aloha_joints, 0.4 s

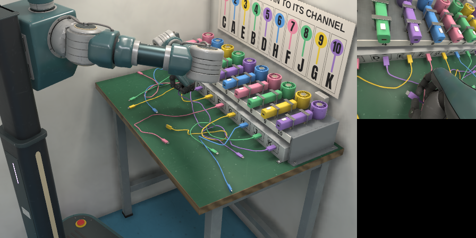R joints 79 58 -97 122 -125 85 -47, 462 -181 81, -1 34 -94, 47 -83 -31, 0, tips 19 35 107, 19 55 107, 7 45 63, -10 42 56, -22 41 51. Torso joints 701. Base. Camera -626 -1095 892, 64 54 -55, 65 -76 0
[1.372, 1.012, -1.694, 2.130, -2.175, 1.486, -0.812, 0.00, 0.019, 0.035, 0.107, 0.019, 0.055, 0.107, 0.007, 0.045, 0.063, -0.010, 0.042, 0.056, -0.022, 0.041, 0.051, 0.701, 0.000, 0.000, 0.000]

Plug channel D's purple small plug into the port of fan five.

[1.356, 1.044, -1.578, 2.060, -1.977, 1.521, -0.481, 0.00, 0.020, 0.055, 0.092, 0.023, 0.038, 0.095, 0.007, 0.045, 0.063, -0.010, 0.041, 0.057, -0.021, 0.041, 0.052, 0.701, 0.000, 0.000, 0.000]
